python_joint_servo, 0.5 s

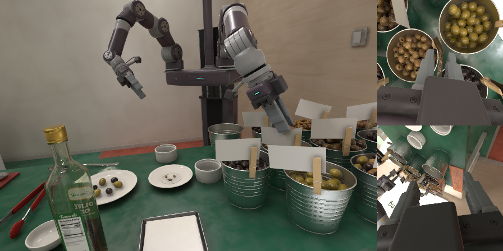R joints 3 32 22 96 62 56 -14, 456 -45 271, -3 73 -68, -61 -55 -57, 72. L joints 30 70 3 46 147 -60 -107, 519 571 213, -15 46 -88, 98 -2 -18, 22. Torso joints 769. Camera 1052 690 376, -75 -60 -29, -61 79 -7
right.servo_j([0.052, 0.566, 0.378, 1.671, 1.074, 0.979, -0.249])
right.gripper.move(0.072)
left.servo_j([0.518, 1.215, 0.059, 0.801, 2.562, -1.042, -1.861])
left.gripper.move(0.022)
torso.move(0.769)

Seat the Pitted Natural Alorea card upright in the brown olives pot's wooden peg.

left.servo_j([0.548, 1.295, -0.020, 0.678, 2.595, -1.130, -1.960])
